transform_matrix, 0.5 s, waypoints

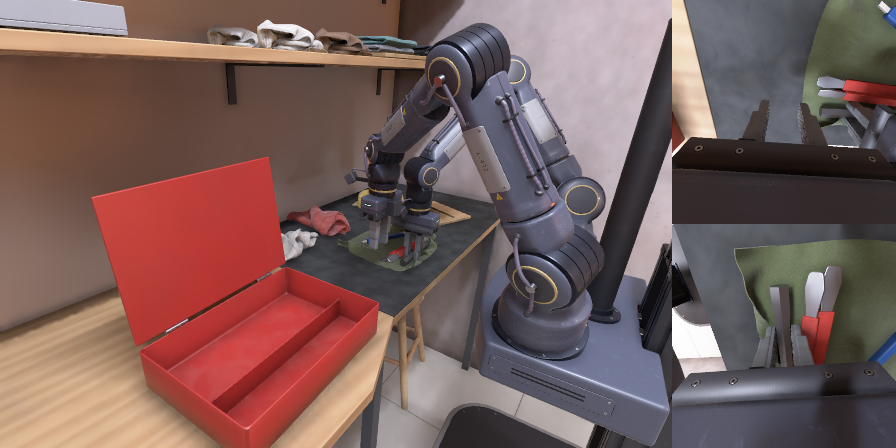R 387 -37 17, 0 0 -100, 100 -3 0, 17. L 430 85 87, 0 0 -100, -9 -100 0, 34. Base. Camera 57 845 471, 51 -77 -38, -83 -56 2
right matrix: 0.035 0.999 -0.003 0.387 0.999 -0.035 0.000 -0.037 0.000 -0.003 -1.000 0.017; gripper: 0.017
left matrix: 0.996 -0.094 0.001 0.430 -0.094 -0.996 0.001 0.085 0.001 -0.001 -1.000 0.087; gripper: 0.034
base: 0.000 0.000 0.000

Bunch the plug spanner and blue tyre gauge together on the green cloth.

right matrix: 0.034 0.999 -0.002 0.385 0.999 -0.034 0.000 -0.036 0.000 -0.002 -1.000 0.029; gripper: 0.011
left matrix: 0.996 -0.094 0.001 0.430 -0.094 -0.996 0.001 0.084 0.001 -0.001 -1.000 0.087
